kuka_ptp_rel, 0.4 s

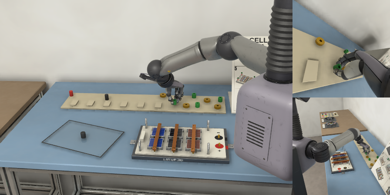R joints 99 17 45 55 89 83 -55, 610 -233 33, 0 -3 -100, 2 -100 3, 10, tips 13 28 104, 20 52 105, 5 50 105, -9 35 48. Torso joints 793. Base. Camera -297 663 694, 69 -57 -45, -65 -75 -5

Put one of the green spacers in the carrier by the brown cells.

PTP_REL {A1 12.16, A2 5.68, A3 0.89, A4 20.74, A5 1.87, A6 6.87, A7 9.21}
GRIP(0.0)
